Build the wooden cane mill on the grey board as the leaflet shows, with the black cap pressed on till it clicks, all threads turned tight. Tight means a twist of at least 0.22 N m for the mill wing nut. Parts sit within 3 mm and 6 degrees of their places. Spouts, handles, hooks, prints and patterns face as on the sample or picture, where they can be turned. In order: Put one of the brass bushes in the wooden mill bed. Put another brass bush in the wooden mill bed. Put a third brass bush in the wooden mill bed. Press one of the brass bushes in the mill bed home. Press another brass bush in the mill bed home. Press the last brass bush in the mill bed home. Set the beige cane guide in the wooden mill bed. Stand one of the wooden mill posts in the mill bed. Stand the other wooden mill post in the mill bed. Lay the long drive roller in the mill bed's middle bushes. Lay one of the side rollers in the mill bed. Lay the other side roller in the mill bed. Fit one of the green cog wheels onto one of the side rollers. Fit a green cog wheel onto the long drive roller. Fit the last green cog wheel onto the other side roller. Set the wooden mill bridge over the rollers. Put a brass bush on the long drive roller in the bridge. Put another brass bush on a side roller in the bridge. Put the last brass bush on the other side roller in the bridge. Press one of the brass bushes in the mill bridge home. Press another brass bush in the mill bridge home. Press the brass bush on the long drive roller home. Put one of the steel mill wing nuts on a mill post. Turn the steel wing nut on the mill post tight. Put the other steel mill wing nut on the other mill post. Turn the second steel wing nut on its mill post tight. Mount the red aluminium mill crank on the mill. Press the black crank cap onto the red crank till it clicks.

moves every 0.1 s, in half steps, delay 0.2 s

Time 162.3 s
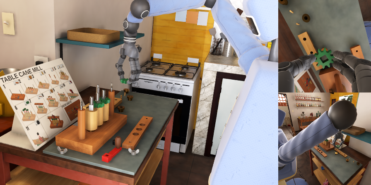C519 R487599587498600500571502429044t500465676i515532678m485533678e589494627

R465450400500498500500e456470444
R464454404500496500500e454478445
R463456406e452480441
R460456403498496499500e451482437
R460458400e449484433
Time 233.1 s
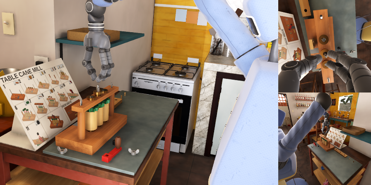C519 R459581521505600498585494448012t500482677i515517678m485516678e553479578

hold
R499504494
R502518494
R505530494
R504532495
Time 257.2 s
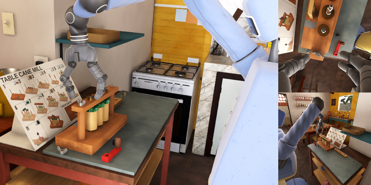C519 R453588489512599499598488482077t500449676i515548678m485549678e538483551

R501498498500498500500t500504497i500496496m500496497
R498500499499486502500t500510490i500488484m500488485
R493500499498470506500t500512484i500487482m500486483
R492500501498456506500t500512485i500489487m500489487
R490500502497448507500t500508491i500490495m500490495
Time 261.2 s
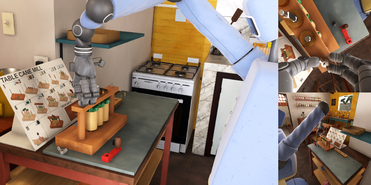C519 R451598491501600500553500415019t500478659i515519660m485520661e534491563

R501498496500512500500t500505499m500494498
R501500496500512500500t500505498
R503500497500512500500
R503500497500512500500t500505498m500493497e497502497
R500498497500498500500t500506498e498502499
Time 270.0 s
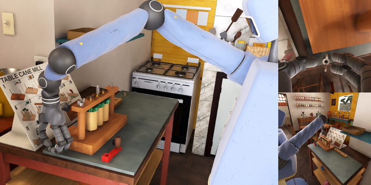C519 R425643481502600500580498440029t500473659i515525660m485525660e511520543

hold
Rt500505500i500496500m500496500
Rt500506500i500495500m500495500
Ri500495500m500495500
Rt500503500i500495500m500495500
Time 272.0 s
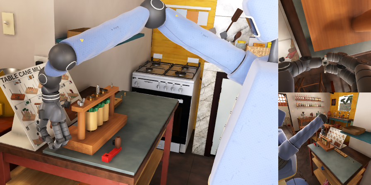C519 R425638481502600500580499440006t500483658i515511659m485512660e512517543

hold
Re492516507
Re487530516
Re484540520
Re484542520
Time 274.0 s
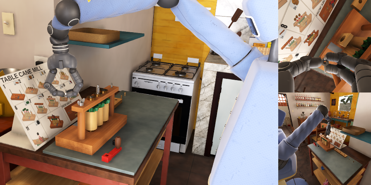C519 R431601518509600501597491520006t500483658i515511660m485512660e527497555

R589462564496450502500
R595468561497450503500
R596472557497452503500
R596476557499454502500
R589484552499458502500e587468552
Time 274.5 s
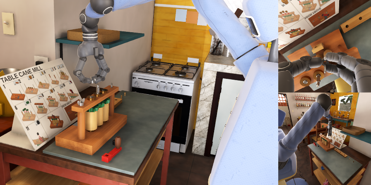C519 R455591537505600501576495564006t500483658i515511660m485512660e551480576

R567500538499468502500
R545510524500478500500
R521510509t500505498
Rt500504499i500497499m500495498
hold
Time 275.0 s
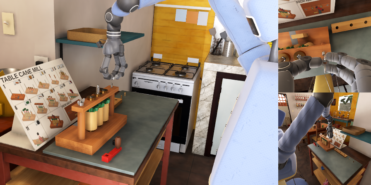C519 R474590548503600501553497585006t500483658i515511660m485512660e572473591

hold
R501498498500500500500m500495497
hold
R498502496
R494508495
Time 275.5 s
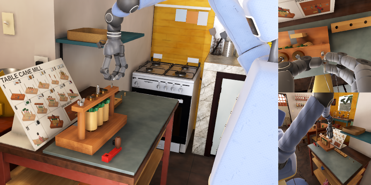C519 R474591549503600501553497585007t500483659i515511660m485512660e572473591

R491512495499500502500
R493512497
R495510496
R498508496
R501506496
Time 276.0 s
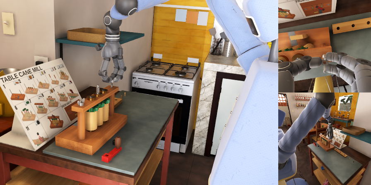C519 R472594548503600501553498585007t500483659i515511660m485512660e570475592

R504504495
R503502497
R500502500
Rt500505497
R498500499t500506497m500494498
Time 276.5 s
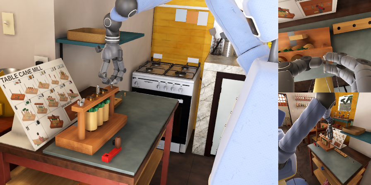C519 R472595548502600501553498585006t500483659i515511660m485512660e569476593

R498500496i500496498m500494497
R499500494i500497498
R502500494t500504498i500497499m500495498
R505498497
R504498498
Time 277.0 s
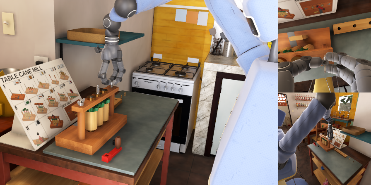C519 R472596548503600501553498585006t500483659i515511660m485512660e569476593

R501500498m500495497
hold
R500500497i500498499
hold
hold
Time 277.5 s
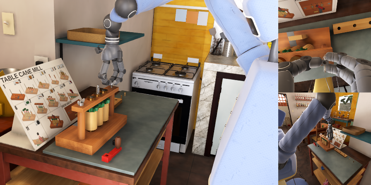C519 R472596548503600501553498585006t500483659i515511660m485512660e569477593

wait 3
R501496496
hold
R501498496
R501498496
hold
R501498496
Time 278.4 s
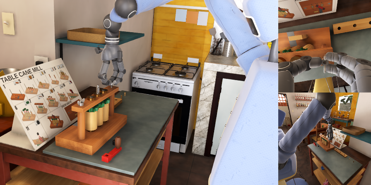C519 R472596548503600501553498585007t500483659i515511660m485512660e569477593

R501504496502502501500
R501510496
R501512496
R501510496500508500500t500505497i500496498m500495497
R503504497500532500500t500506497m500494497
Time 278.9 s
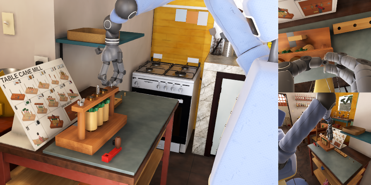C519 R472598548502600501554498584007t500483659i515511660m485512660e568477593

R503500497500558500500e489518517
R501500496500578500500
R503500497500588500500
R503500497500590500500e487530528
R503502497501590498500
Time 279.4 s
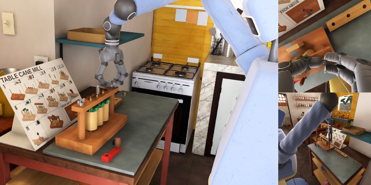C519 R472599548502600500582498557006t500483658i515511660m485512660e567481597

R504500495503584500500
R502500494502568501500
R501500496500538500500
hold
R502500494
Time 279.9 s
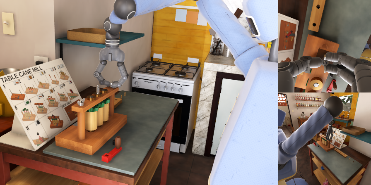C519 R472599548502600499599498484006t500483658i515510660m485512660e564488604

hold
Rt500504498i500498499m500496498
Rt500501500i500499500m500499500
R501498496t500499500i500501500m500501500
R501496496t500498500i500503500m500503500
R501494496t500497500i500504500m500504500e501496496
R501488496501500498500t500496500i500506500m500505500
R501482496500500497500t500487501i500515500m500513500
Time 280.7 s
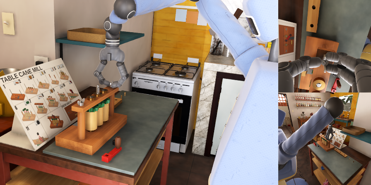C519 R472599548502600499598498478009t500481659i515512660m485514660e564488605

R503482497500500497500t500484503i500522503m500520503
R501482498500500497500t500483510i500526515m500525515
R504482498501502496500t500482516i500522517m500522517
R508482496501502496500t500488513
R509484495501500496500i500505505
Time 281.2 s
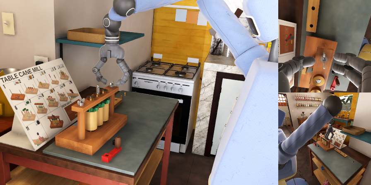C519 R472595548504600498598496478049t500464663i515535666m485535666e565486602

R512486494m500501501
R512486494498500496500
R514486496499500494500t500499500
R514488496e505484484
R512488494500500497500e509480482
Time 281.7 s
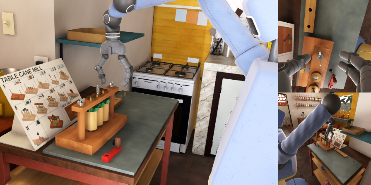C519 R475591548508600498597492478075t500451676i515549678m485548678e566484601

R508490496500500497500
R503496497
hold
hold
R501510498
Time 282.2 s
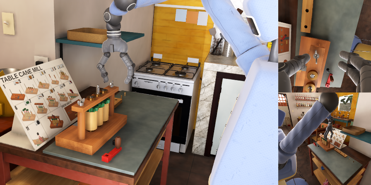C519 R478589547511599498597489478076t500450677i515548678m485548678e568480598

R503518500
R505516504
R509508508
R526502516
R542500518
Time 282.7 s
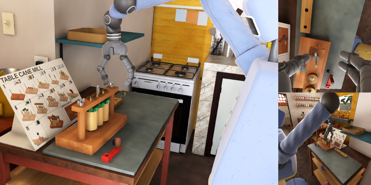C519 R478593548511599498597489478076t500450677i515548678m485548678e567482599

R548498501
R546496478
R528496459e504496498
R507498447e485496483
R480498448t500502499
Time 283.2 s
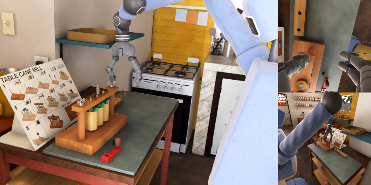C519 R488593550510599498597490478078t500448677i515548678m485548678e574482606

R460500463
R450500488t500499500
R452500515t500497500
R470500537t500496501
R491498549t500496501
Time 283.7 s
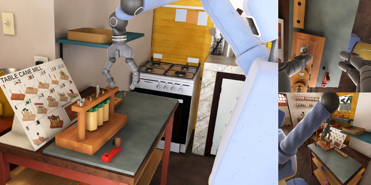C519 R483593540511599498597489477072t500454676i515548678m485548678e567482599

R519496543t500496501
R539496529e537496527
R549496503e534494522
R548496479t500502499e523498516
R530498460t500503499e505500504
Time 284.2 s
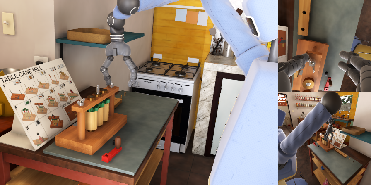C519 R482593551511599498597489478079t500447677i515548678m485548678e571482603

R510498449t500505499e486500489
R483498448e469502478
R463498457e460504470
R451500484e463506475
R450500511t500497501e473508483
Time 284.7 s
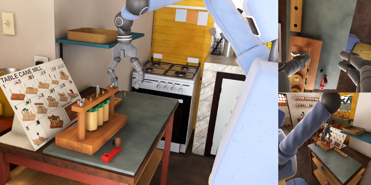C519 R488593543510599498597490477074t500452676i515548678m485548678e571481602

R467500535t500496501e490506500
R488498547t500496501
R516496544
R536496532t500498500
R548496508
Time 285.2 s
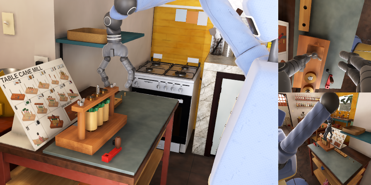C519 R478593547511599498597489478076t500450677i515548678m485548678e567482599

R548496485t500502500
R534498461
R513498449t500504500
R487498446t500504500e473498476
R466500457e464500468
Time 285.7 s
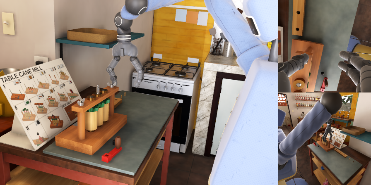C519 R489593548510599498597490477079t500447677i515548678m485548678e574482605

R453500482e465504474
R450498508t500497500
R464498532
R484498546t500495500
R512498546
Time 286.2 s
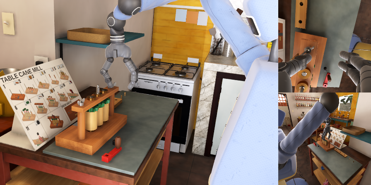C519 R481593541511599498597489478072t500454677i515548678m485548678e566481598

R534498535
R548496511
R551496487e531496519
R537498463e513496503
R517498450t500503499e492498491
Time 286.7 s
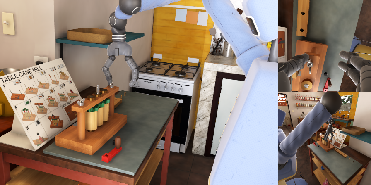C519 R484593551511599498597489478079t500447677i515548678m485548678e572482604

R490498448t500504499e472502480
R466498452498496499500t500502500e460504473
R452500477e462506474
R448500504t500498501
R463500530t500496501
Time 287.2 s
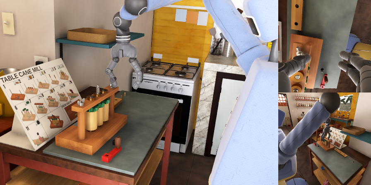C519 R486593541511599498597489478073t500452676i515548678m485548678e570481600

R479496542t500496500
R489490527t500496500
R490484502
R493474492
R495468493t500501500
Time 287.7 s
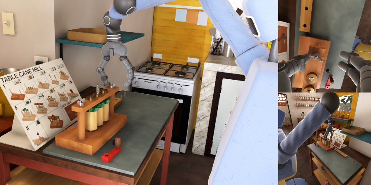C519 R477593547511599497597489479076t500449677i515548678m485548678e567482598

R498476496
hold
hold
hold
R497498497500484503500t500504498i500496497m500496497
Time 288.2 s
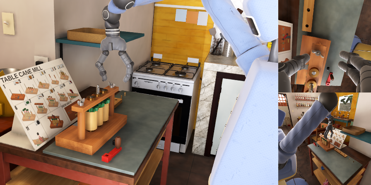C519 R476587546511599498597489478076t500449677i515548678m485548678e567479596

R494500501499468504500t500510490i500488485m500488485
R492500501498454506500t500512485i500487483m500487483e508490491
R487500503497446507500t500512485i500489487m500489487
R487500503498444509500t500509491i500490495m500490495
R489502504499442507500i500490498m500490499
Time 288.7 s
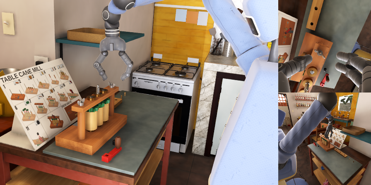C519 R475588547509600499600492500054t500459668i515536666m485536665e568478594

R489506504499442507500t500503499i500488499m500488500
R490510502499446507500t500504500i500494499m500495499e505490494
R495510503501458506500t500505501i500495500m500495500e505492494
R497506500502470504500t500507500i500497500m500497500
R498502499500484503500
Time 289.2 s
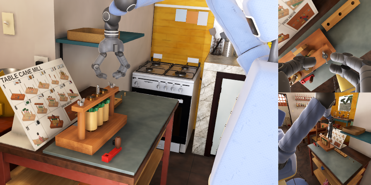C519 R471590549503600500585498552029t500470658i515522660m485522660e571475592

Rt500504500
Rt500504500
Rt500501499i500499499m500498499
R500500497t500502500i500500501m500499500
R501512498502506501500t500502499i500498499m500498499
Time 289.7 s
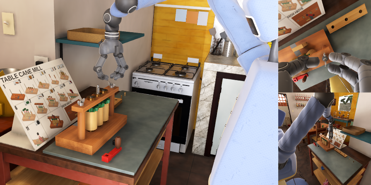C519 R471591549501600500577499564019t500477659i515519660m485519660e571474592

R501526498502512501500t500501500i500500501m500501500
R501528498500516500500
R501524498500522500500
R503516500500542500500
R506506499500564500500
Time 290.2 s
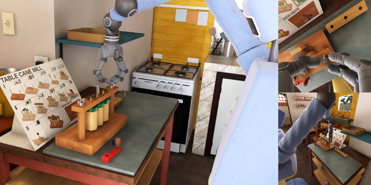C519 R471596550500600500582499557016t500480658i515518660m485518660e569477594

R507500498500572500500e492520522
R506498499500574500500
R507496498502576501500m500499500
R507498498500576500500
R505498497500574500500t500501501m500498500e492520517
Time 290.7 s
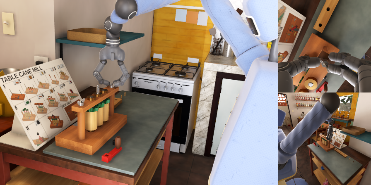C519 R472598550500600500600500504018t500479658i515518661m485520660e568482600

R505498497500572500500
R505498494500556500500t500502500m500497499
R504500495501540498500
R504500495501534498500m500496498
R502498494500532500500t500503499
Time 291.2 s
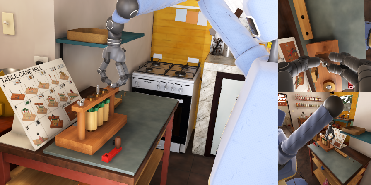C519 R473598550500600500582500442019t500479659i515518661m485521661e567487606

R502498494500532500500m500495498e498508506
R501498496500530500500
R501498496500524500500
R501500496500516500500m500494498
R501500496500512500500t500504498
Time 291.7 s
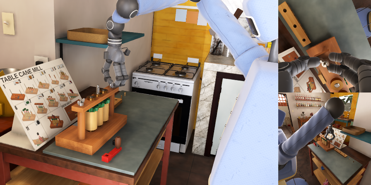C519 R474598550501600500560500420019t500479659i515518661m485521661e566489607

R501498496500512500500m500493497
R501498496500512500500
R501498496502512501500m500493497
R501498496502512501500t500505498m500492497e500496497
R501498496500512500500
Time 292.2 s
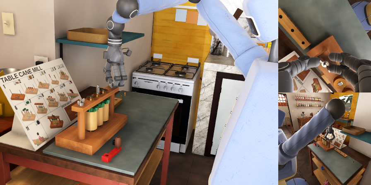C519 R474598550501600500550500414018t500479659i515518661m485521661e565490608

R501498496500512500500m500491496e501494493
R500498497500512500500
R501498496500512500500e501492493
R501498496500512500500t500506497m500491495
R500498497500496500500m500490495e497510507
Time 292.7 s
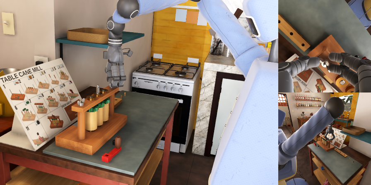C519 R474598549500600500542500409018t500479659i515518661m485521661e566488606

Re495514509
Rt500506497m500490495
hold
hold
R500496497503486500500
R498492499503474500500m500489494
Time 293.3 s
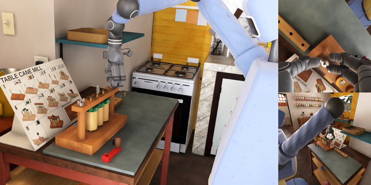C519 R474598549501600500542500409017t500480659i515518661m485520661e566489607

R498476499500482500500
R501458498500494500500
R501446498
R500450497t500502499
R498470496t500497502m500504503
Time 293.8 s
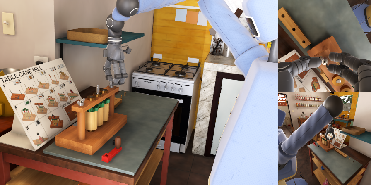C519 R474594550501600501554500416014t500482658i515518661m485518660e568486604

Rt500496502m500508504
R500498497m500508504
Rt500498501
Ri500501500m500502502
Rt500491508i500509507m500509508
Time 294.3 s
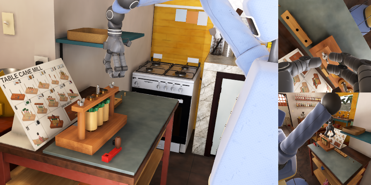C519 R474588550501600501554500416014t500481658i515519661m485517659e569483603

Rt500472518i500530518m500531519
Rt500445520i500548519m500549519
Rt500444510i500555510m500555510
Rt500458499m500537501
Ri500520497m500520497
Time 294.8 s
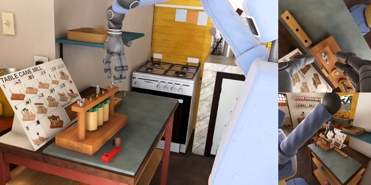C519 R474588550501600501554500416074t500451678i515547678m485548679e569483603

Rt500491497i500511497m500511497
Rt500496499
R501498496500498500500t500503500i500498499m500498499
R498496483499484502500t500512500i500489500m500489500e499494492
R497496469500468503500t500512500i500489500m500489500
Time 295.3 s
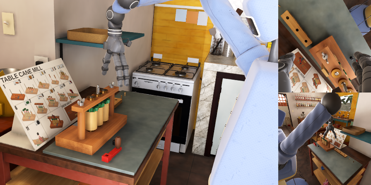C519 R474588550501600501554500416152t500408677i515589678m485589678e569483603

R494496457500454503500t500510499i500489499m500490499
R492496450500444503500t500507499i500489499m500490499
R491496447499440504500t500507500i500489500m500489500
R494496447499442504500t500506500i500488500m500488500e493486474
R494496447501440506500t500507500i500487500m500488500
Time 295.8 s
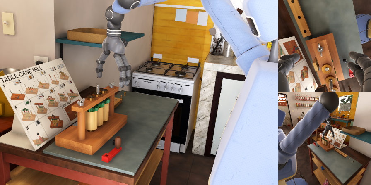C519 R472588541499600500579501439126t500424677i515572678m485573678e568480597

R496496445502440504500t500508500i500488500m500488500
R497498446500442503500t500508500i500488500m500488500
R499500448502442504500t500509500i500488500m500488500
R500502449502440504500t500509500i500488500m500488500e497488475
R503502448502440504500t500510500i500488500m500488500e499488473
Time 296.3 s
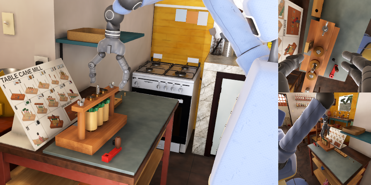C519 R471587527496600499600504491097t500435677i515554678m485555678e566476589

R506506448502440504500t500510500i500488500m500488500e496490473
R507510449502440504500t500510500i500489500m500488500e494490475
R509514451503442503500t500512500i500495500m500495500
R509518451504442501500t500512500i500496500m500495500
R509522451504442501500t500512500
